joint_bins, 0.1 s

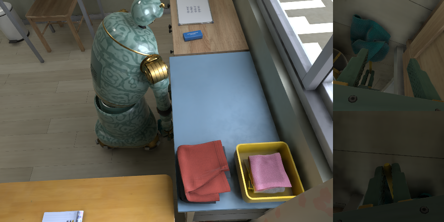R joints 33 8 -81 24 -2 -23 13, 257 -219 73, 8 -7 -99, -98 16 -10, 12. L joints 37 18 -67 73 48 -51 -46, 356 38 210, -6 -38 -92, 96 -27 4, 60. Torso joints 5. Base. Camera -56 -975 1695, 20 51 -83, 89 -45 -6

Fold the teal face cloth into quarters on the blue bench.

127 129 129 128 120 136 132 0 128 128 128 128 128 128 128 140 128 128 128 128
